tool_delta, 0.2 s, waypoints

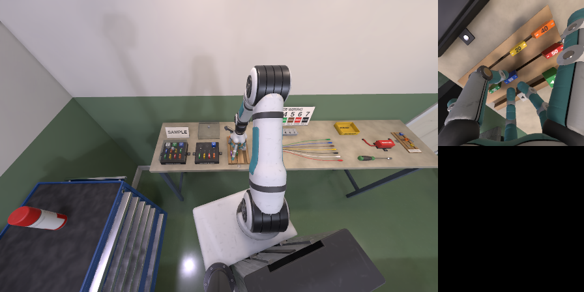R 125 816 585, 0 100 0, 100 0 0, 26, tips 0 -21 146, 113 -36 129, 12 17 146, -12 17 146, -111 -36 131. Base. Camera 1723, 0 81 58, 100 0 0

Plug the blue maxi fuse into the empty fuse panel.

R500500504500500500494t500504500i500500500m498496500r503496500l498499498 B500500500
